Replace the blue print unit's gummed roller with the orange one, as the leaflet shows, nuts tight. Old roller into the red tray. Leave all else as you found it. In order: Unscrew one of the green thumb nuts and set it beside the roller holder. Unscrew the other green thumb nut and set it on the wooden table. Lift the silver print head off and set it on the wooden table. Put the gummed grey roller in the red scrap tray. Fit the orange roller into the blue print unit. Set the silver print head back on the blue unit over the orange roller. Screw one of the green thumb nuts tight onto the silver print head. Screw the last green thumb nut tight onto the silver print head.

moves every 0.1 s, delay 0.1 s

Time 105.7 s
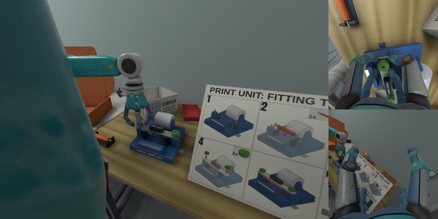C527 R600476249479507598592536517126t500427623i572500623m500572623r428500623e593520145 L478560344500600500499500600036t500524623i524500623m500475623r476500623e406502339 E554527

L500498499500556500500
L500498499500556500500
L500499500500556500500
L500499500500556500500
L500499500500556500500
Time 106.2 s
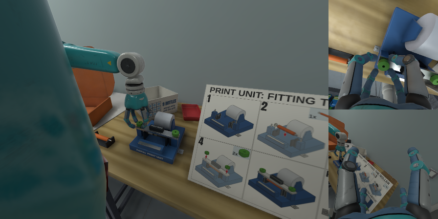C527 R600476249479507598592536517126t500427623i572500623m500572623r428500623e593520145 L478560344500600500586500551037t500525623i525500623m500475623r475500623e407491343 E554527

L500499500500556500500t500495500i496500500m500505500r504500500
L500499500500556500500
L499499499500544500500t500495500i496500500m500505500r504500500
L499498499500521500500t500495500i496500500m500505500r504500500
L499498500500506500500i496500500m500505500r504500500
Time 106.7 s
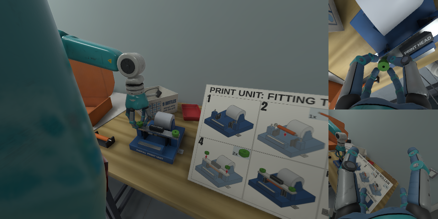C527 R600476249479507598592536517126t500427623i572500623m500572623r428500623e593520145 L478560343500600500593500464027t500520623i522500623m500479623r479500623e409485346 E554527

L500499500t500499500i496500500r504500500
Lt500494497i492500497m500508496r508500497
L499499500500487500500t500487493i484500491m500517490r516500491
L499499500500465499500t500483491i479500487m500522486r521500487
L499498500500450499500t500484491e495515493
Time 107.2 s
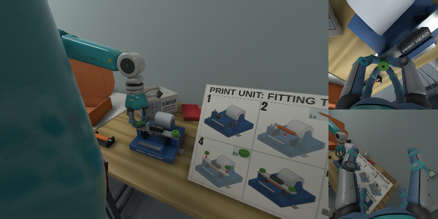C527 R600476249479507598592536517126t500427623i572500623m500572623r428500623e593520145 L478560343500600500597500475020t500517623i517500622m500484622r483500622e408486345 E554527

L500498500500445500500t500481489i477500486m500524485r524500485
L499498500500443500500t500480488i476500484m500525483r525500484
L499498500500443500500i475500484m500526483r525500483
L499498500500444500500r526500483
L499498500500443500500t500480488
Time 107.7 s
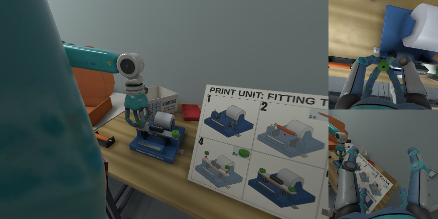C527 R600476249479507598592536517126t500427623i572500623m500572623r428500623e593520145 L478560343500600500571500570019t500516622i516500621m500484622r484500621e406496341 E554527

L499498500500444500500i475500483m500527482r526500482
L499498500500444500500
L499498500500444500500
L499498500500444500500
L499498500500444500500
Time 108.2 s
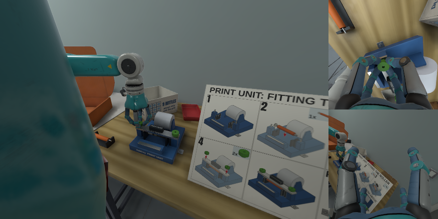C527 R600476249479507598592536517126t500427623i572500623m500572623r428500623e593520145 L478560343500600500476500597019t500516622i516500621m500484622r484500621e406507336 E554527

L498498500500443500500
L498498500500443500500t500489494i486500493m500515492r515500492
L498498500500444500500t500501500i499500500m500501500r501500500
Lt500502500i501500500m500499500r499500500
L499498500500513500500t500503500i502500500m500498500r498500500
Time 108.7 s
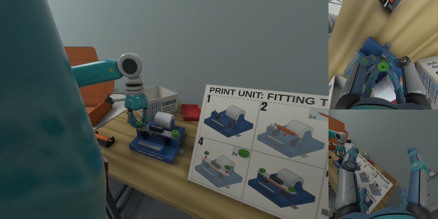C527 R600476249479507598592536517126t500427623i572500623m500572623r428500623e593520145 L478560343500600500405500532022t500517622i517500622m500482622r482500622e408518330 E554527

L499499500500545500500t500503500i503500499m500498499r497500499
L499499500500556500500t500505500i505500500m500496499r495500500
L500499499500557500500t500505501i506500501m500495500r494500501
L500499499500556500500m500495501
L500499499500556500500m500497501
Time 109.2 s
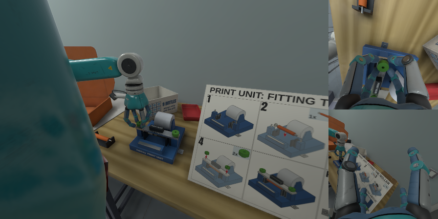C527 R600476249479507598592536517126t500427623i572500623m500572623r428500623e593520145 L478560343500600500459500591033t500523623i523500622m500477622r477500622e406506336 E554527

L500498500500556500500t500501500
L500498500500556500500t500501500
L500499500501557500500
L500499499500557500500
L500499499500556500500
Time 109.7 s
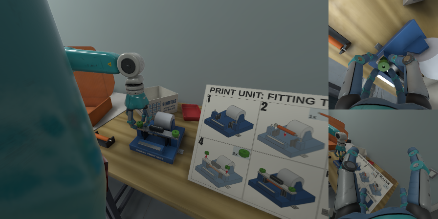C527 R600476249479507598592536517126t500427623i572500623m500572623r428500623e593520145 L478560343500600500558500581037t500525623i525500623m500475623r475500623e406494342 E554527

L500498500500556500500
L499499500500556500500
L500499500500556500500
L500499500500557500500
L500498499500556500500
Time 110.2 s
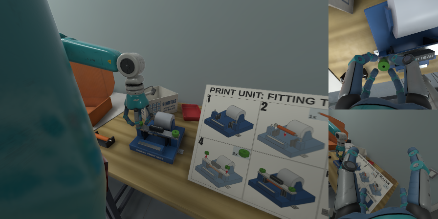C527 R600476249479507598592536517126t500427623i572500623m500572623r428500623e593520145 L478560344500600500600500491037t500525623i525500623m500475623r475500623e408486345 E554527

L500498499500556500500
L499499500501556500500
L499499500501556500500
L500499500500556500500
L500499500500556501500
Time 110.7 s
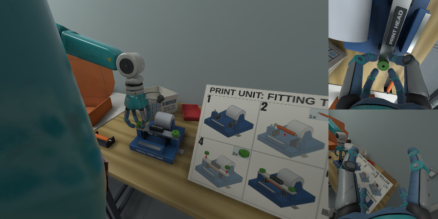C527 R600476249479507598592536517126t500427623i572500623m500572623r428500623e593520145 L478560343500600500543500410037t500525623i525500623m500475623r475500623e410480347 E554527

L500499500500556501500
L499499499500556500500
L499499500500556500500t500495500i496500500m500504500r504500500
L500498500500556500500
L500498500500544500500t500495500i496500500m500504500r504500500
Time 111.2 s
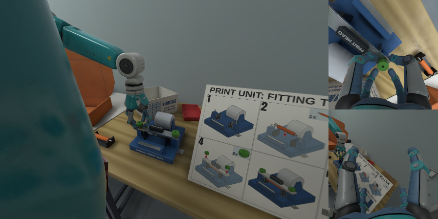C527 R600476249479507598592536517126t500427623i572500623m500572623r428500623e593520145 L478560344500600500443500418033t500523623i523500623m500476623r477500623e412476349 E554527

L499499499500521500500t500495500i496500500m500505500r504500500
Li496500500r504500500
Li496500500m500504500r504500500
L500499500500500500500t500493497i491500496m500510496r509500496
Lt500486492i481500489m500520488r519500489
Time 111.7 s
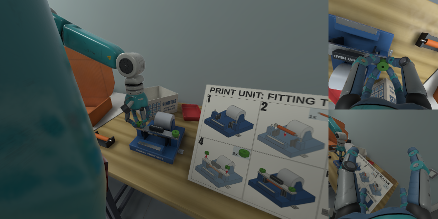C527 R600476249479507598592536517126t500427623i572500623m500572623r428500623e593520145 L478560343500600500422500437022t500517623i518500623m500482623r482500623e412476349 E554527

Lt500483490i477500486m500524485r523500486
L500498500500488500500t500486492i481500490m500520489r519500490
L500498500500466500500t500485491i480500488m500522487r520500488
L500498500500450500500t500484490i478500487m500523486r521500487e496507498
L500498500500444500500
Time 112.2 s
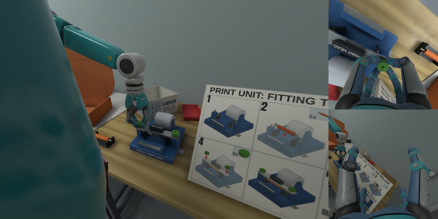C527 R600476249479507598592536517126t500427623i572500623m500572623r428500623e593520145 L478560343500600500455500411019t500516622i517500622m500483622r484500621e411478348 E554527

L500498500500443500500t500483490i477500486m500524485r522500486
L499498500500444499500t500482489i476500485m500526484r524500485
L499498500500444499500t500481489i475500484m500526483r525500484
L499498500500444500500
L499498500500443500500r524500485
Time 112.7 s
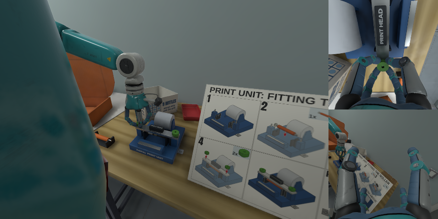C527 R600476249479507598592536517126t500427623i572500623m500572623r428500623e593520145 L478560343500600500554500416019t500516622i517500622m500483622r484500621e410481347 E554527

L499498500500443500500e497512496
L499498500500444500500
L499498500500444500500
L499498500500443500500
L498498500500444500500t500482489i476500485m500525484
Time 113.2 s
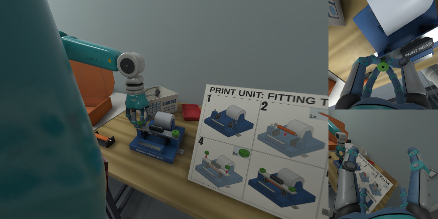C527 R600476249479507598592536517126t500427623i572500623m500572623r428500623e593520145 L478560343500600500600500495019t500516622i516500621m500483622r484500621e408487345 E554527

L498498500500444500500
L498498500500444500500e496518492
L498498500500444500500
L498498500500443500500
L498498499500444500500
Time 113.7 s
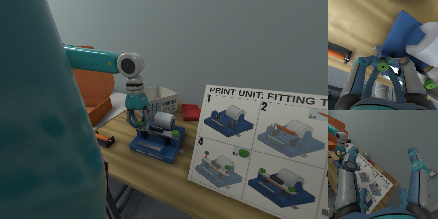C527 R600476249479507598592536517126t500427623i572500623m500572623r428500623e593520145 L478560344500600500555500583019t500516622i516500621m500483622r484500622e406495342 E554527

L498498499500444500500
L499498499500443500500
L499498499500444500500
L499498499500444500500
L499498499500444500500
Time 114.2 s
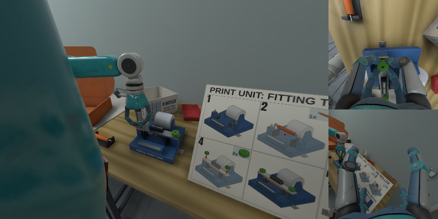C527 R600476249479507598592536517126t500427623i572500623m500572623r428500623e593520145 L478560343500600500447500585019t500515622i516500621m500483622r484500622e406508335 E554527

L499498499500444499500t500490495i487500494m500514493r513500494
L499498500500444499500t500501500i499500500m500501500r501500500
L499498500500469500500t500502500i501500500m500499500r499500500
L499498500500513500500t500503500i502500500m500498500r498500500
L499499500500545500500t500503499i503500499m500497499r497500499
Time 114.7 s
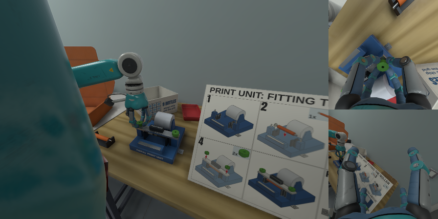C527 R600476249479507598592536517126t500427623i572500623m500572623r428500623e593520145 L478560344500600500406500534024t500518622i518500622m500481623r482500622e407517330 E554527

L500499499500555501500t500505500i505500500m500495500r495500500
L500498499500556500500t500505501i506500501m500495500r494500501
L500498500500556500500t500504501
L500499499500556500500t500503501
L500499499500556500500
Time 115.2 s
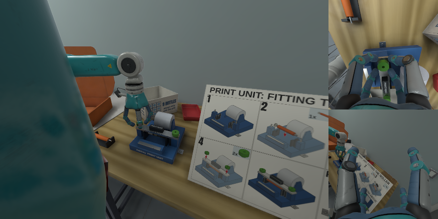C527 R600476249479507598592536517126t500427623i572500623m500572623r428500623e593520145 L478560343500600500489500599036t500524623i525500623m500475623r475500623e406502338 E554527

L500499500500556500500
L500499500500556500500
L500499500500556500500
L499498500501557500500
L499498500501557500500
